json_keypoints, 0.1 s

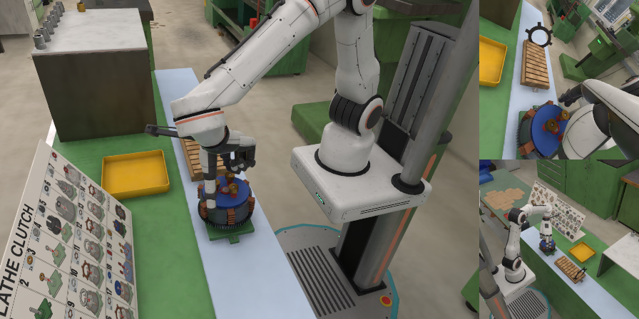R 470 88 958, -6 7 -100, -57 -82 -2, 136, tips 21 -16 175, 33 148 177, 9 149 178, -14 57 94, -30 56 84. Base. Camera 642 705 1498, -26 -77 -59, -95 30 4
{"arm": {"points": [477.4, 80.3, 1078.0, 514.5, 152.3, 959.9, 424.8, 24.4, 957.1], "thumb": [21.1, -15.6, 175.0], "index": [33.3, 148.3, 177.1], "middle": [9.2, 149.4, 177.6], "ring": [-13.9, 56.9, 93.9], "little": [-30.4, 55.6, 84.1]}, "base": [0.0, 0.0, 0.000]}

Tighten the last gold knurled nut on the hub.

{"arm": {"points": [476.7, 79.1, 1074.7, 513.8, 151.1, 956.7, 424.1, 23.2, 953.9], "thumb": [21.2, -14.9, 175.4], "index": [33.3, 149.0, 177.1], "middle": [9.1, 149.0, 178.0], "ring": [-13.9, 56.9, 94.1], "little": [-30.2, 55.6, 84.1]}}
